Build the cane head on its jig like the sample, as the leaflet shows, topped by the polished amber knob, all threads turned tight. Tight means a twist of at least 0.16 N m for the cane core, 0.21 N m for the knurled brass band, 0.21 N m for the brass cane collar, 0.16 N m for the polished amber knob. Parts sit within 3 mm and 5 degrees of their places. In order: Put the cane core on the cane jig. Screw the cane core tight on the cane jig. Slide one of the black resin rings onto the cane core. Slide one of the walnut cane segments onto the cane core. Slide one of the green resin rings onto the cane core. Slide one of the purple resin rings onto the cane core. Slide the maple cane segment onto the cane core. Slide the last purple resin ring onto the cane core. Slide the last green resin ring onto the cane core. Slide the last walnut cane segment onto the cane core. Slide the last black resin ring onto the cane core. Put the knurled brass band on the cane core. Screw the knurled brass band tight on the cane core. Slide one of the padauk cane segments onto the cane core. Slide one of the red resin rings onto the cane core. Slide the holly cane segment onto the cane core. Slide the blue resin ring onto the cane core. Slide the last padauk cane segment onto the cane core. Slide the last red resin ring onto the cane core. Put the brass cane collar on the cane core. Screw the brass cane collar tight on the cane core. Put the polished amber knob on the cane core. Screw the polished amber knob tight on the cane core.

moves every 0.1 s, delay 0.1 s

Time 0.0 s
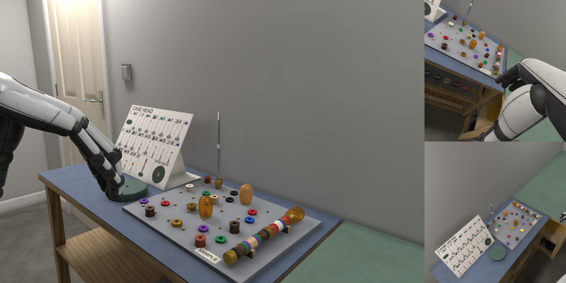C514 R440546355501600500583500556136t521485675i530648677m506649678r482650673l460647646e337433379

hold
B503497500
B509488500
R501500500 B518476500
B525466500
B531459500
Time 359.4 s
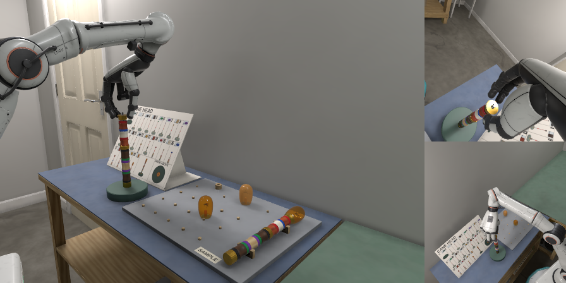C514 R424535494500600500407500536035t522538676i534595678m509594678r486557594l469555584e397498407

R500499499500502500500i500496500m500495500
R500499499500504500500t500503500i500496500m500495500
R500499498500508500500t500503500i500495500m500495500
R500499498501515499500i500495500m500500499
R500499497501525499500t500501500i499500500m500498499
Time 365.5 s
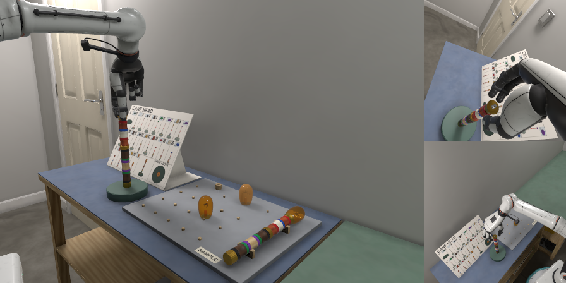C514 R424535494501600501456500590041t521535677i534598678m508598678r486557593l470555585e381487385

R501499499498464502500
R501500499498466502500
R500500499499473502500
R500500500499481501500
R499499499498489501500
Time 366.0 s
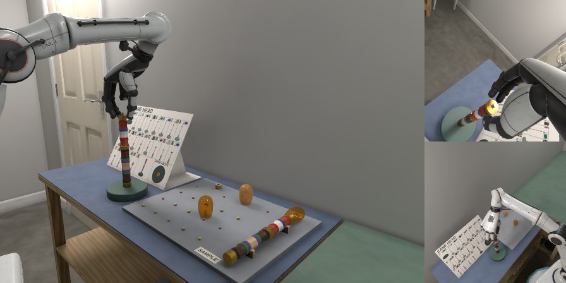C514 R425535494500600502411500545041t521535677i534598678m508598678r486557593l470555585e395495403

R499500499498496501500
hold
hold
R500498498t500503500i500498500m500498500
R500498497500501500500t500506500i500495500m500495500
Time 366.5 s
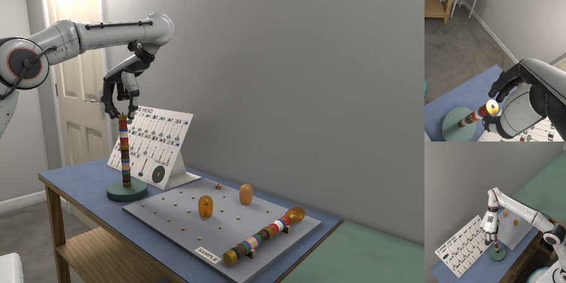C514 R425535494500600500407500536041t521535677i534598678m508598678r486557593l470555585e397498407

hold
R500499498500501500500t500505500i500495500m500495500
R500499499500502500500t500505500i500495500m500495500
R500499499500504500500t500505500i500495500m500495500
R500499498500509499500t500500499i500495500m500495500
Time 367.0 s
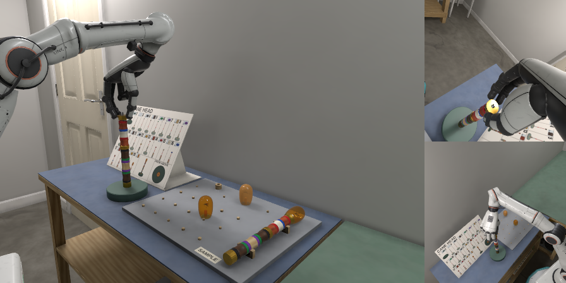C514 R425535494500600500408500538028t522542677i534591678m508591678r486557593l470555585e397497407

R500499498500515499500t500504498i500499499m500499499
R499499498500524500500t501509498i499497499m500497498r500500497l500501497
R500500498501533499500t502514497i499496498m500495497r500500496l501500496
R499499498502537499500i499495499r500500496l501501496
R499499498502538499500m500494498r500500496l501501496
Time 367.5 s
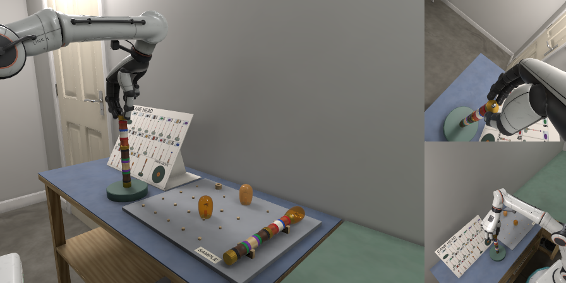C514 R425535494500600498428501569024t521544676i534589678m509590678r486557591l470556582e390491396

R499499498502537498500r500500496
R499499498501536498500r499500496l500501497
R499499498501534498500r499501496l500501497
R499500499501532498500
R499500499501531498500i499494498r500501496l500501497
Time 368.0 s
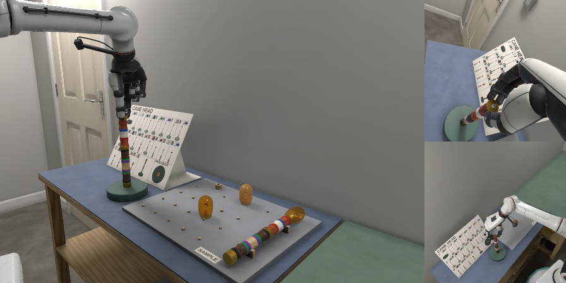C514 R424535494499600498489502599024t521545676i534589678m509590678r486557585l470558577e375485379

R499500498501529498500
R499500498501528498500r500501497l500501497
R499500499500528498500
R499499499500529498500r500502498
R499500499500530498500
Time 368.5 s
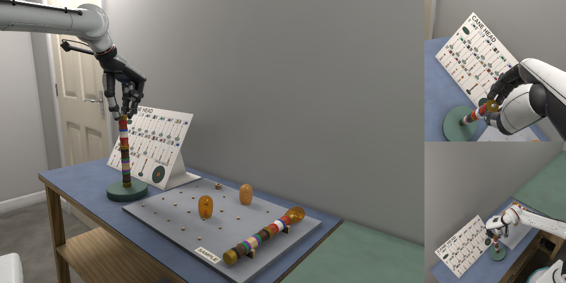C514 R424535494499600500544501590024t521545676i534589678m509590678r486558581l469559573e369485370

R499500499500532499500
R500499499499535499500r499502499
R500499499498540499500
R500499500498544499500
R500499500499544499500
